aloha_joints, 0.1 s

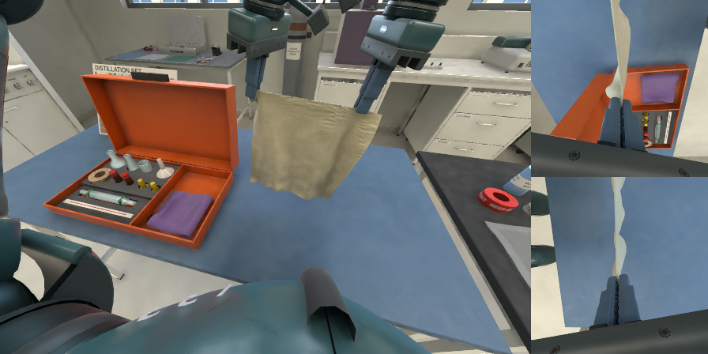R joints 116 23 -87 77 -64 102 136, 475 -73 321, -3 12 -99, 97 23 0, 2. L joints 132 22 -109 81 -63 103 124, 475 138 329, 7 21 -97, -95 32 0, 2. Torso joints 376. Base. Head 14 44. Camera 109 20 458, 70 17 -69, 24 -97 0
[2.304, 0.379, -1.905, 1.413, -1.094, 1.790, 2.160, 0.02, 2.018, 0.394, -1.513, 1.336, -1.118, 1.789, 2.378, 0.02, 0.376, 0.000, 0.000, 0.000, 0.245, 0.768]

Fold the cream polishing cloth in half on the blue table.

[2.302, 0.381, -1.907, 1.413, -1.098, 1.790, 2.158, 0.00, 2.017, 0.413, -1.515, 1.348, -1.121, 1.794, 2.372, 0.05, 0.376, 0.000, 0.000, 0.000, 0.244, 0.768]
